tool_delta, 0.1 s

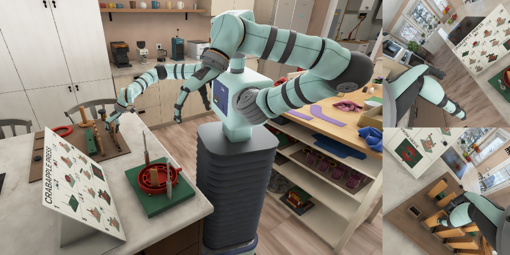R -396 548 924, 1 100 0, -86 1 -51, 4, tips 13 31 105, 17 48 105, 4 47 104. L 7 221 472, 0 100 0, 78 0 63, 81, tips 13 10 103, 18 -89 104, 3 -90 105. Base. Camera 644, 0 49 87, 100 -1 0

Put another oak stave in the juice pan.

R500500491500500500496t500521492i500492497m500490494 L500500500 B500500500
